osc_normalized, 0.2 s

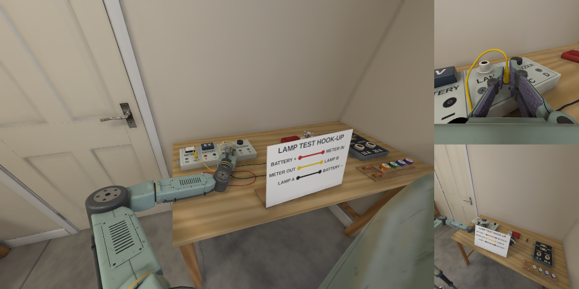R 708 -453 66, 66 -75 -9, -75 -66 0, 10. Base. Head -33 36. Camera 230 -48 551, 68 -44 -59, -54 -84 0

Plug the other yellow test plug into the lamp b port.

[-0.004, 0.002, 0.002, -0.006, 0.001, -0.001, 0.24, 0.000, 0.000, 0.000, 0.000, 0.000]
